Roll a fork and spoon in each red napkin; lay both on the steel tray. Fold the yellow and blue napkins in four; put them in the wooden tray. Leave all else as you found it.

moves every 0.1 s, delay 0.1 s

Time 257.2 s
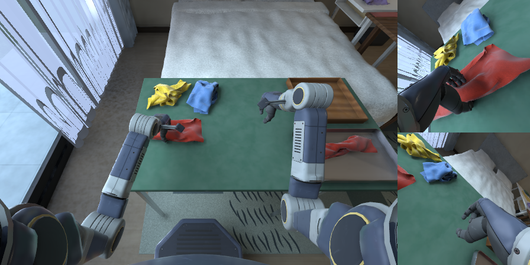C555 R561631357500600500484500599015t515526625i515568625m507544574r490540566l479539560e569629277 L465661356500600500494500400049t515486624i521422625m504422625r487422622l472422609e439633264 E500557

Lt500496500i500505500m500504500r500505500l500505500
Lt500496500i500505500m500504500r500505500l500505500
Lt500495500i500505500m500504500r500505500l500505500
Lt500495500i500505500m500504500r500505500l500505500
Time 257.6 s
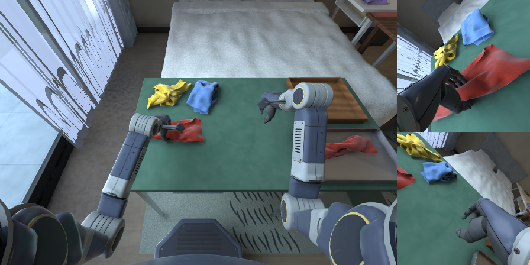C555 R561631357500600500484500599015t515526625i515568625m507544574r490540566l479539560e569629277 L465661356500600500494500400040t515482624i521428625m504427625r487428622l472429609e439633264 E500557

L500503502t500495500i500505500m500504500r500505500l500505500
Lt500495500i500505500m500504500r500506500l500505500
Lt500495500i500505500m500504500r500506500l501505500
Lt500495500i500505500m500504500r500506500l501505500
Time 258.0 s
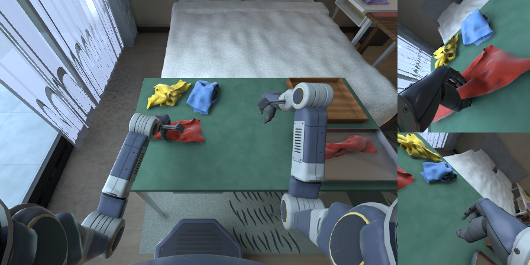C555 R561631357500600500484500599015t515526625i515568625m507544574r490540566l479539560e569629277 L465661356500600500494500400029t515477625i521434625m504432625r487435622l472435609e439633264 E500557

Lt500494500i500505500m500504500r500506500l500505500
Lt500494500i500505500m500504501r500506500l500505500
Lt500494500i500506500m500504501r500506500l500505500
Lt500494500i500506500m500505500r500506500l500505500
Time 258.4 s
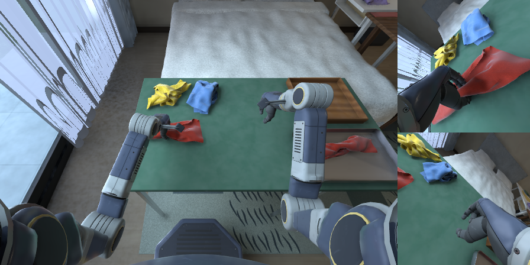C555 R561631357500600500484500599015t515526625i515568625m507544574r490540566l479539560e569629277 L465661356500600500494500400018t515472625i521440626m504437626r487443622l472441609e439633264 E500557

L501503502t500493500i500506500m500506500r500506500l500505500
Lt500493500i500507500m500506500r500506499l500505500
Lt500491499i500507499m500506500r500507499l500505500
Lt500490499i500508498m500506500l500504500
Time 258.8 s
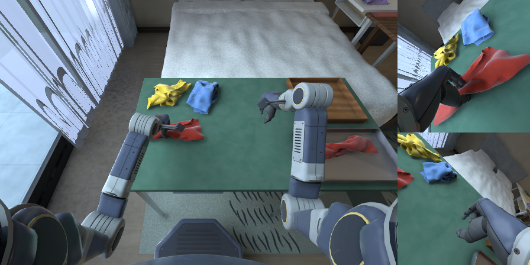C555 R561631357500600500484500599015t515526625i515568625m507544574r490540566l479539560e569629277 L465660356500600500494500400009t515469626i521446627m504444626r487448622l472448609e439633264 E500557

Lt500494499m500506500
Li499504499m500507499r501503499
Lt500486497i499506498m500503498
L501504501t501477494i499509497m500504497
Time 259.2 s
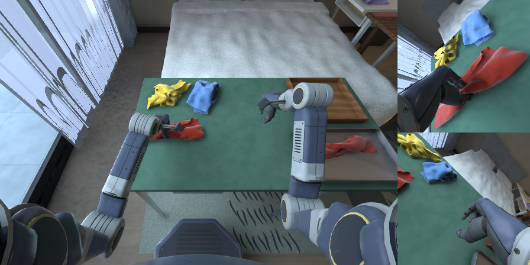C555 R561631357500600500484500599015t515526625i515568625m507544574r490540566l479539560e569629277 L465660356500600501494501400007t515471627i521449626m504448627r487452622l472451609e439633264 E500557

Lt502469490i498513495m500506496
Lt503467488i498515494m501508496
Lm501508496
L500504502
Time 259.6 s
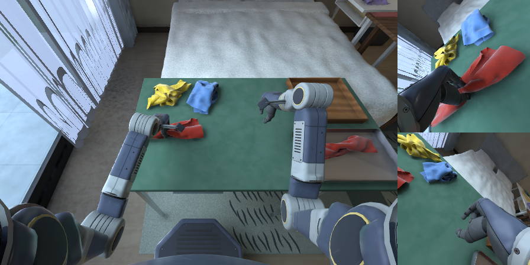C555 R561631357500600500484500599015t515526625i515568625m507544574r490540566l479539560e569629277 L465660356500600501494501400004t515467626i521448626m504447626r487452622l472451609e439633264 E500557

hold
L501505502
hold
L501504502
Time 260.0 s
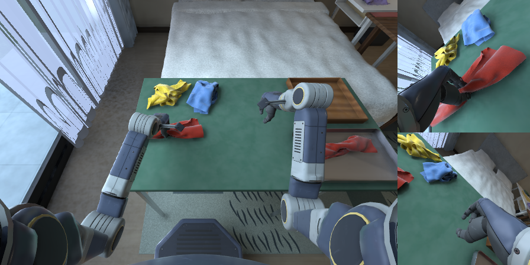C555 R561631357500600500484500599015t515526625i515568625m507544574r490540566l479539560e569629277 L465660357500600501495501400004t516467626i523448626m504447626r487452622l472451609e439633264 E500557

hold
L501504502500500500500
hold
L501504502
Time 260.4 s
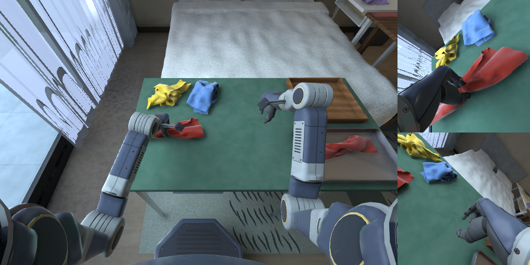C555 R561631357500600500484500599015t515526625i515568625m507544574r490540566l479539560e569629277 L465660357500600501495501400002t516464626i523448626m504448626r487452622l472451609e439633264 E500557

hold
hold
L501504502
hold
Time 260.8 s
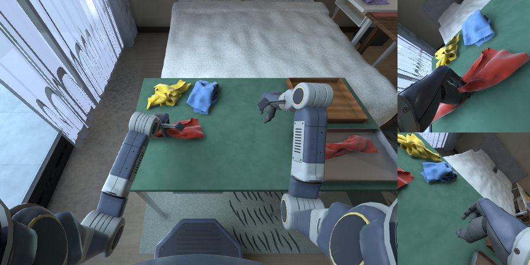C555 R561631357500600500484500599015t515526625i515568625m507544574r490540566l479539560e569629277 L465660357500600501495501400002t516464626i523448626m504448626r487452622l472451609e439633265 E500557

hold
L501504502
L501504503
hold
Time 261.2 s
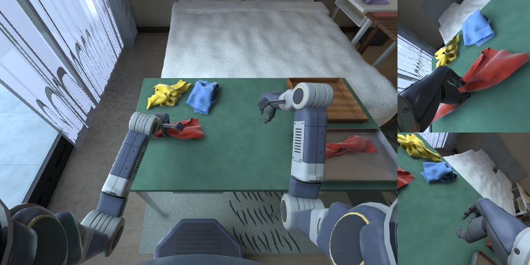C555 R561631357500600500484500599015t515526625i515568625m507544574r490540566l479539560e569629277 L465660357500600501495501400002t516464626i523448626m504448626r487452622l472451609e439633265 E500557

hold
hold
hold
hold
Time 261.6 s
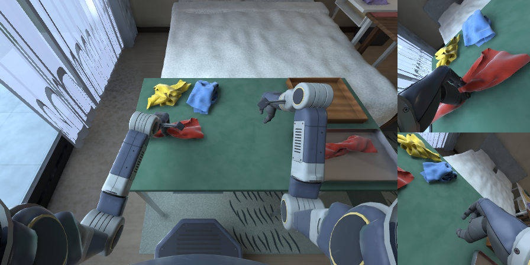C555 R561631357500600500484500599015t515526625i515568625m507544574r490540566l479539560e569629277 L465659357500600501495501400001t516464626i523448626m504449625r487452622l472451609e439633265 E500557

hold
L500504502
hold
hold
